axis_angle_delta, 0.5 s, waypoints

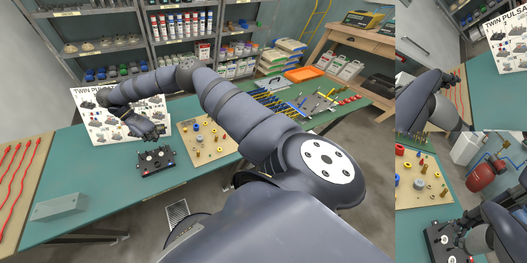R 503 -112 135, -6 -4 -100, -90 -44 7, 4, tips 15 37 124, 24 57 125, 7 55 126, -10 42 58, -22 41 52. L 574 265 348, 0 0 -100, -100 0 0, 96, tips 15 12 123, 21 -106 124, 4 -106 125, -13 -107 122, -28 -104 102. Base. Head -39 51. Camera 109 -48 606, 49 -39 -78, -63 -78 0

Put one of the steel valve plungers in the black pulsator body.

right position: -0.9 6.0 -5.9; rotation: 0.96 0.27 -0.05 0.2; gripper: 0.0; thumb: 0.0 0.7 -0.2; index: -0.1 -0.4 -0.1; middle: 0.0 -0.3 -0.1; ring: 0.0 -0.1 0.0; little: 0.0 0.0 0.0
left position: 0.0 0.0 0.0
base: 0.0 0.0 0.0
head: 0.2 0.0
